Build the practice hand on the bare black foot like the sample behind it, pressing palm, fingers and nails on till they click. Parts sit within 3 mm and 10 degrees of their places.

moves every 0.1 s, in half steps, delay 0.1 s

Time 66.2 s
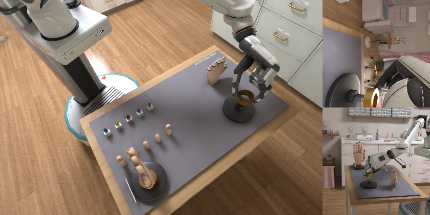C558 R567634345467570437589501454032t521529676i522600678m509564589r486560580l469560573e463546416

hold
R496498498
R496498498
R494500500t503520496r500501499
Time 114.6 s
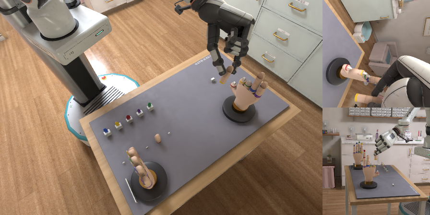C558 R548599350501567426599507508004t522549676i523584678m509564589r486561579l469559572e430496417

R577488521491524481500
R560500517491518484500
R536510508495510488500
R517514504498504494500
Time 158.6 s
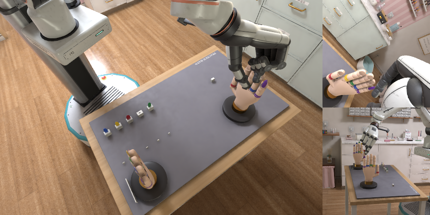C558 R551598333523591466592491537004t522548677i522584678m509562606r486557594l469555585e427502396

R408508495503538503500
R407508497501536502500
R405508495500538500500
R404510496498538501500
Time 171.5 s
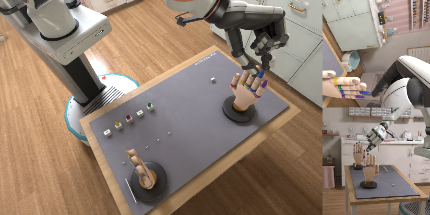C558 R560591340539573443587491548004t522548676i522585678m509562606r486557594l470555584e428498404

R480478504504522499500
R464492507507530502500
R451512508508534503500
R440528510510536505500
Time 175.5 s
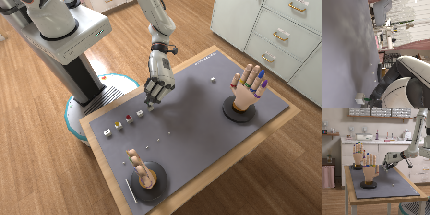C558 R476646352443570457550488414000t522554677i525571678m509561601r486557590l470556581e445510417

R498498501t501521493i501486494r500500496
R498486501t502521493m500500496r500501496l501501497
R500472500m500500496r500501496l500501497
R507454499500494500500
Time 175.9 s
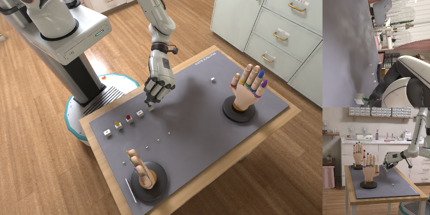C558 R476645352443570457550488414000t522554677i524571677m509562596r486557586l470557577e445510417

R520444499500488500500i503487495m500500496r499501496l500501497
R540444497501478502500
R557454495503470503500i502487495m500501497r499502498l500501498
R565458496503464503500
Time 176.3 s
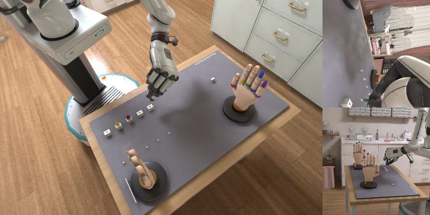C558 R482634351447570452558489419000t522554677i526570678m509562591r486558581l470558574e439503419

R565458496503462503500t503521492m500502498r500502499l500501499
R567456495501462502500
R566458493501462502500t504522492i502488495r500502499
R564456494503462500500
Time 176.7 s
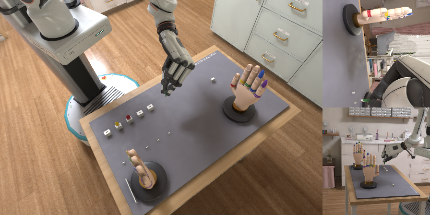C558 R497625350460569440578492438000t521554677i524570677m509564589r486560580l469559573e433498420

R564456494503462500500
R565456496501462502500
R565458496501462502500
R565456496501462502500
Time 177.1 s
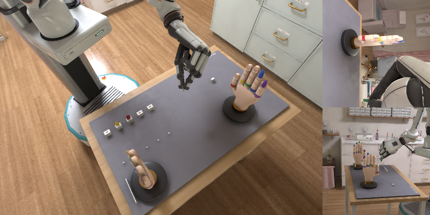C558 R515614348479568430594495466000t521554677i524570677m509564589r486561580l469559572e427493419

R564454497501462502500
R564454497501462502500
R560454496501462502500
R560454496501462502500
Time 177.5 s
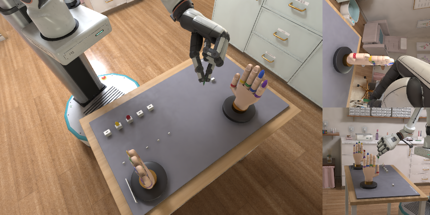C558 R531605347497568427600498494000t521554677i524570677m509564589r486561580l469559572e424492417

R560452496501462502500
R563450496501460502500
R561450497501462502500
R562448499501462502500
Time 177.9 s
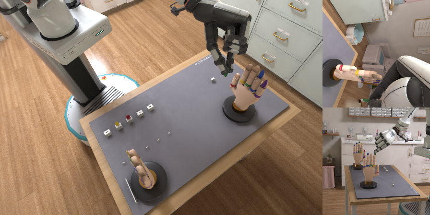C558 R544596347514568428598501519000t521554677i524570677m509564589r486561580l469559572e423492415

R562448499501462502500
R558456500500466503500t505523492i502489495
R548470500498472501500
R530490501500482500500
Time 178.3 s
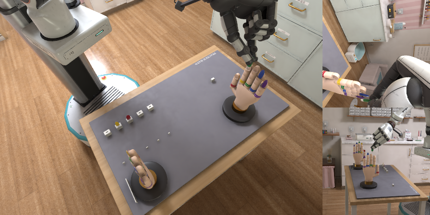C558 R558586347531568433589504545000t521554677i524570677m509564589r486561580l469559572e425494411

R513504499502490499500
R503506500
hold
R497496500500500497500
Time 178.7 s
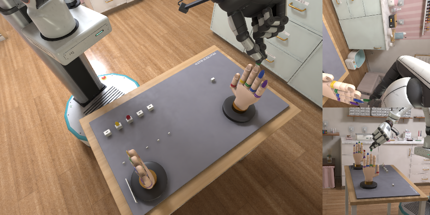C558 R562587347536568436585504553000t522554677i524570677m509564589r486561580l469559572e428496409

hold
hold
R497500500503500495500
R494502500508502491500
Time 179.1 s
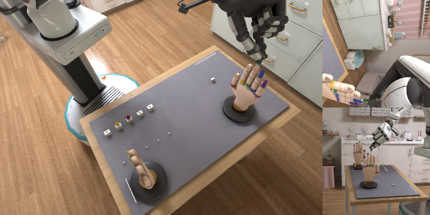C558 R562586347537567436585503553000t522554677i524570677m509564589r486561580l469559572e427496408

R493504498508502488500t506523492i502490496
R496500498505502490500
R497500500503502492500
R497504500
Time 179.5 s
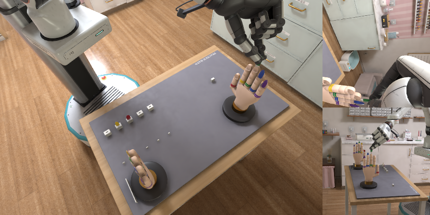C558 R562587347541567439586494551000t522554677i524570677m509564589r486561580l469559572e426496408

R496512498
R500514500
R501514502
R501512504
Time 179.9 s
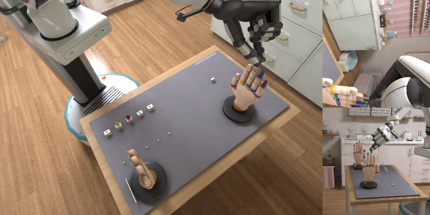C558 R562590347542567439586493551000t522554677i525570677m509564589r486561580l469559572e428497407

R500510503
R497508500
R497508500
R497506500
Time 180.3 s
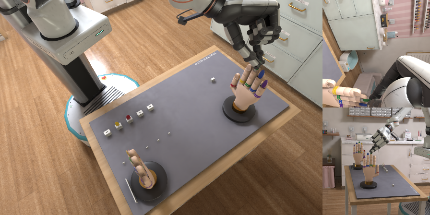C558 R563593347542567439586493551000t522554677i525570677m509564589r486561580l469559572e429498407

hold
hold
Ri501491496
R497498500t503511497i501496499
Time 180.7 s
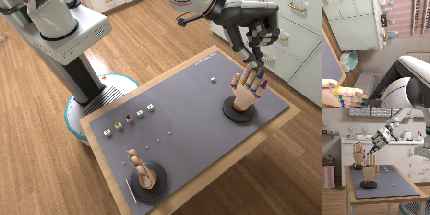C558 R563593347542567439586493551000t522554677i524570677m509564589r486561580l469559572e429498407

R497500500t500499500i500501500
hold
R497500500t500498500i499501500
R497500500t500499499i499503501
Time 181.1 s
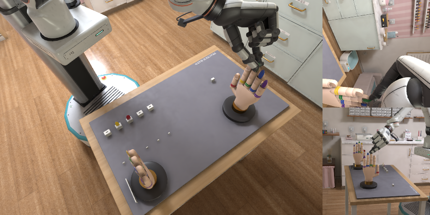C558 R563594347542567439586493551000t522550677i524570677m509564589r486561580l469559572e429498407

Rt501498499i500505501
R497496500t500493499i498517501m500498507r500500504l500500503
R497490500t500491500i497524501m500497510r500499506l501497507
R492482497t500496500i497523500m500497511r500495507l500498505
